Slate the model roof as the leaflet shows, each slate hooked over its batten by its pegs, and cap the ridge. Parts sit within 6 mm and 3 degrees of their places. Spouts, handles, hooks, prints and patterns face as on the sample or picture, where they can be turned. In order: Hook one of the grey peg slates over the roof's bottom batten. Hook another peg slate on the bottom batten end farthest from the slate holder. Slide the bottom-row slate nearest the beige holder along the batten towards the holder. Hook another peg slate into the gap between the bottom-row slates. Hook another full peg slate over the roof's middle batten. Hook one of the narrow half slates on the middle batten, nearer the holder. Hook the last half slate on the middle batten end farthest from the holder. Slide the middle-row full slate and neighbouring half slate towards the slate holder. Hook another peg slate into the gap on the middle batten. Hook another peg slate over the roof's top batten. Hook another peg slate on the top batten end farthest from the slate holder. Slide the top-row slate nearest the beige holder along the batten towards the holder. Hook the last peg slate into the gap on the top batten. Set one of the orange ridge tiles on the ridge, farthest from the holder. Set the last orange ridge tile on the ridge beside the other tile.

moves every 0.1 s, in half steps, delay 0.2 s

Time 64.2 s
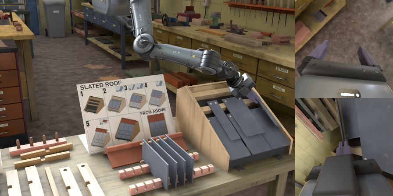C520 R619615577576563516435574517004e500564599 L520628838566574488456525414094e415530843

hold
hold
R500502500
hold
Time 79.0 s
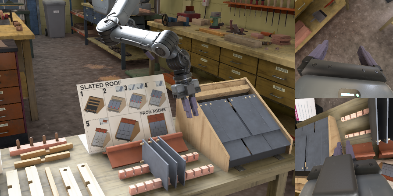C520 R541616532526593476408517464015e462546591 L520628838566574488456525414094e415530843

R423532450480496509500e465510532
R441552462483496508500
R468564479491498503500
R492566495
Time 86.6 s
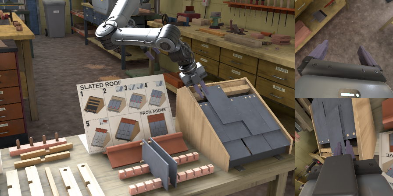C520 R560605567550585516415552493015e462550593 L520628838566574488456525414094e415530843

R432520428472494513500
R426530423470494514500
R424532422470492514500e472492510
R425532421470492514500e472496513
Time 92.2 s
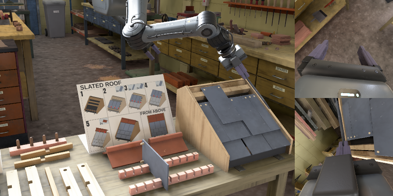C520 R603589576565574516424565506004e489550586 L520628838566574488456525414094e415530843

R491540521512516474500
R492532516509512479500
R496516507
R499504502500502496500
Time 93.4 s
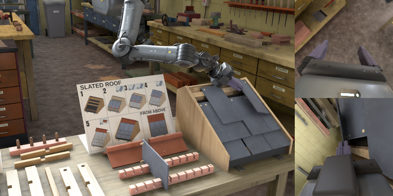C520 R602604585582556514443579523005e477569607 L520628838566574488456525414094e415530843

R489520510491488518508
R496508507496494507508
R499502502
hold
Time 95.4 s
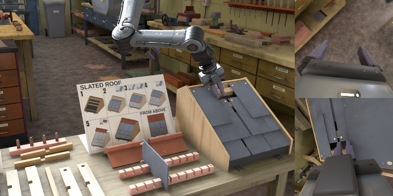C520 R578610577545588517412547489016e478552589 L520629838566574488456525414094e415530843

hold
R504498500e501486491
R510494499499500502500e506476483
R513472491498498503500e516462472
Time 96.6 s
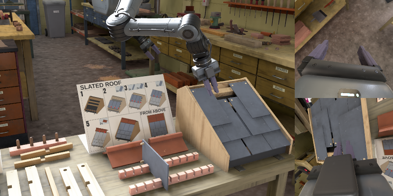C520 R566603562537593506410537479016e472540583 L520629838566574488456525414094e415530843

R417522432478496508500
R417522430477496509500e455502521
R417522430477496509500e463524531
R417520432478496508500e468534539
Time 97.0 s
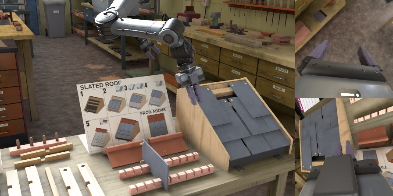C520 R547608547531595492409528470016e461538586 L520628838566574488456525414094e415530843

R417520432478496508500e471532538
R419520431478496508500e477534540
R419520431478496508500e483538541
R417520432478496508500e485534538
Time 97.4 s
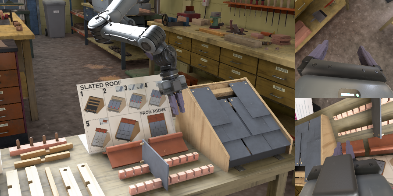C520 R529613531526594477408517464016e454544593 L520628838566574488456525414094e415530843

R419524434478496508500e485524531
R430540443481498507500
R449556457485498505500
R475566477491498503500
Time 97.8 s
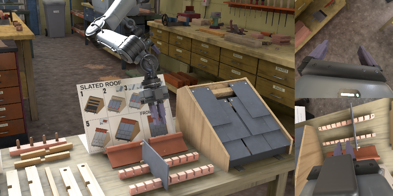C520 R510618516522591464409505459016e450551601 L520629838566574488456525414094e415530843

R494566491
R503554499
R504538500
R502520501
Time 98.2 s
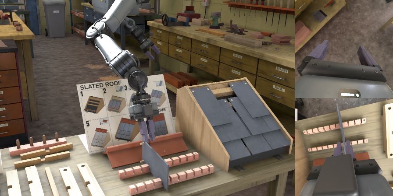C520 R503631510519589458409500458016e451553603 L520628838566574488456525414094e415530843

hold
hold
hold
R500500500500500500484
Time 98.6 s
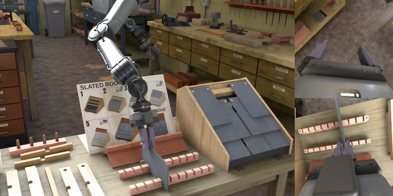C520 R503637510520588457409500458016e453555603 L520629838566574488456525414094e415530843

hold
hold
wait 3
R500496500
R500474500
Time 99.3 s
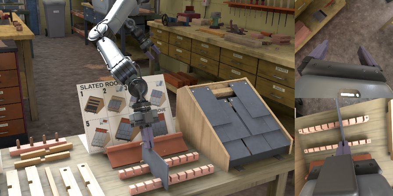C520 R503637510520588457409500458004e453555603 L520628838566574488456525414094e415530843

R501448498
R500422496
R501406498
R501396498e486482496
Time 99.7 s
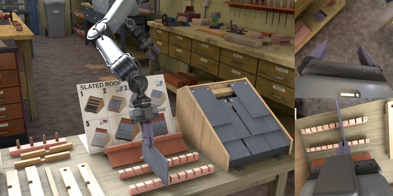C520 R503631510519589458409500458004e451553603 L520628838566574488456525414094e415530843

R503392499e496490495
R509394504502500497500
R518398512504502493500
R545420529509502487500e504478479
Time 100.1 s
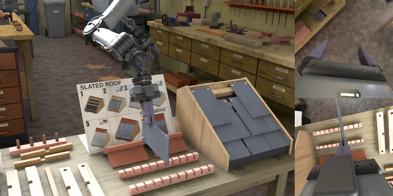C520 R503609511519589458409500458004e448549602 L520628838566574488456525414094e415530843

R573448549516502479500e509488482
R589474562519504474500e512498489
R595490566520504473500e507498493
R595498566523504472500e504496493
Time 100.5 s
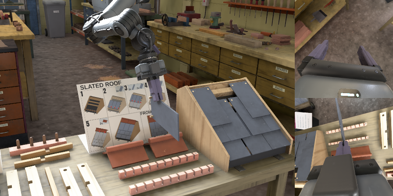C520 R513592517527589464409511460004e449545597 L520629838566574488456525414094e415530843

R595496566523504472500e509504497
R595494566521504471500e518522505
R597496567521504471500e518522505
R595496566522504474500e517520504
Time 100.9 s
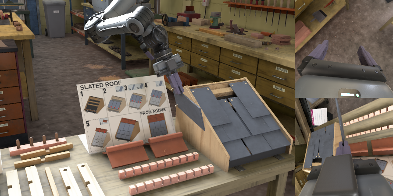C520 R533591532544587478413535467004e451545596 L520628838566574488456525414094e415530843

R594494565520504473500e524532511
R594492565521504471500
R593494567523506472500
R590494563522506474500
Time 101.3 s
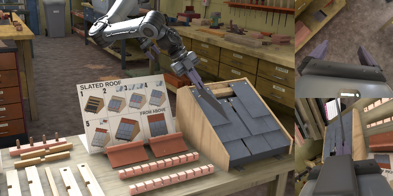C520 R554590546561579489421557477004e456551597 L520629838566574488456525414094e415530843

R584498561522504474500
R564508556527506477500
R541522550531508482500
R521536542532508487500
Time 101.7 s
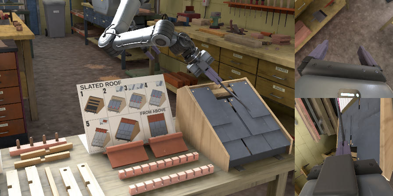C520 R574590560575566499434575492004e464561603 L520629838566574488456525414094e415530843

R508542536533508490500
R500538529529508492500
R499530521523506494500
R500516512512504496500
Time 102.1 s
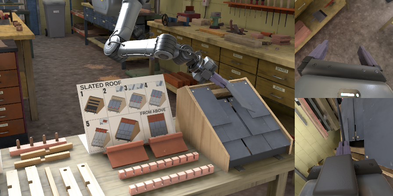C520 R580597570582557509442580515004e468569611 L520628838566574488456525414094e415530843

hold
hold
hold
hold
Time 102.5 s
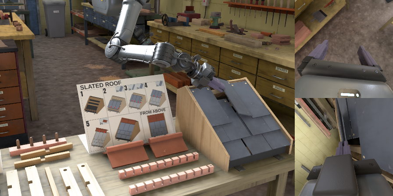C520 R580601573583554513445580526004e469572614 L520628838566574488456525414094e415530843

R500506504501500498508
R499516509501498498500
R495520511497494505500
R493520507492492512500
R488522507493488519500
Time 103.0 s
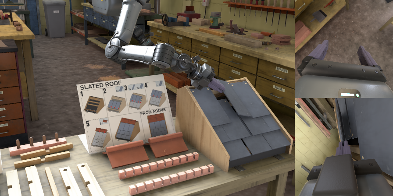C520 R580603574583553513445580526004e469572615 L520629838566574488456525414094e415530843

R487524509489484524508
R489522510488484523508
R490518508490486520508
R493512507494492513508
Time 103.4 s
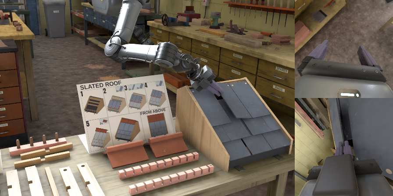C520 R578607576576563516435574517008e469569610 L520629838566574488456525414094e415530843

R498504503497496505508
hold
hold
R499504502499500502510
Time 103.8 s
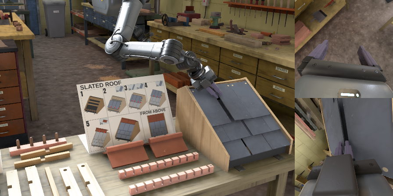C520 R577609577569571517427568510011e470567606 L520629838566574488456525414094e415530843

R499504502499500502505
hold
hold
R492506502
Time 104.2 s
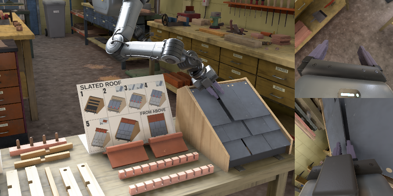C520 R578609577569571517427568509020e470566606 L520628838566574488456525414094e415530843

hold
R494504501
hold
R496504500497494508500
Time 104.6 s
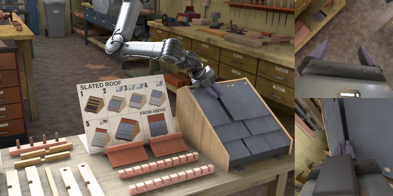C520 R577609577568571517427568509015e470566606 L520629838566574488456525414094e415530843

R496502500493488519500e508458448
R495496497487484527500e512436427
R493490496486482529500e521428423
R495478492489484524500e523422427
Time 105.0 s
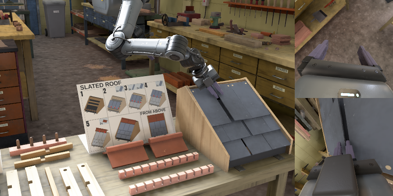C520 R577609577561577518421561502015e471563601 L520628838566574488456525414094e415530843

R495460485491488518500e520420436
R489454476491486511500e511438457
R475466469488480504500e495460478
R459486471486474500500
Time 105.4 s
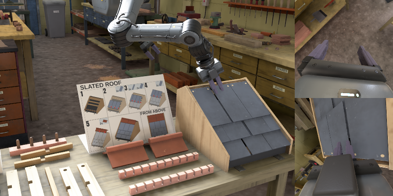C520 R576603574545588517412547488016e475546586 L520628838566574488456525414094e415530843

R448502474483470501500
R445508474481468500500
R447508475481468500500
R447508475481468500500
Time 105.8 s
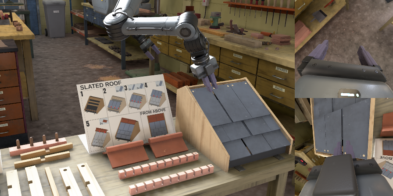C520 R566600568540590515417543465016e471539583 L520629838566574488456525414094e415530843

R447508475481468500500e465494511
R447510475481468500500
R446510477481468500500
R447508475481468500500
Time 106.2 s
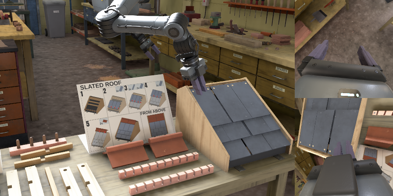C520 R555602562538592511429537440016e463537584 L520629838566574488456525414094e415530843

R445508474481470500500
R447508475481470500500e466496516
R449510476481468500500e471510522
R452512479481468500500e473506520
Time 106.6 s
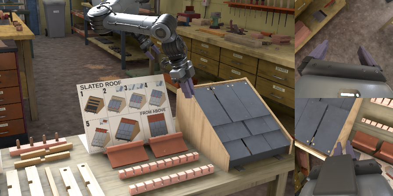C520 R542604557536593507446526420016e455533587 L520629838566574488456525414094e415530843

R454514482481468500500e474502519
R459518486481468500500e478518524
R468522491481470500500e478520526
R473526497481470500500e480514523
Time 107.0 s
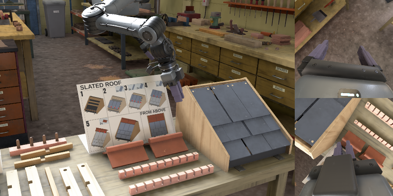C520 R532607552535594502468514406016e449534591 L520629838566574488456525414094e415530843

R475528498480468501500e484520525
R478532500481468500500e490538534
R482534505481468500500e490536534
R486536507481468500500e490532534
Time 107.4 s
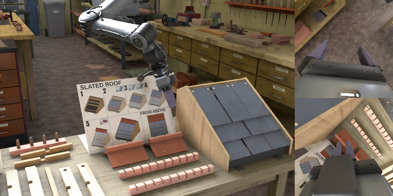C520 R526613551535594497491500400016e444539597 L520629838566574488456525414094e415530843

R488536507481468500500e493534536
R490536508481468500500e496538540
R489538510481470500500e496538543
R489548510481470500500e495530537
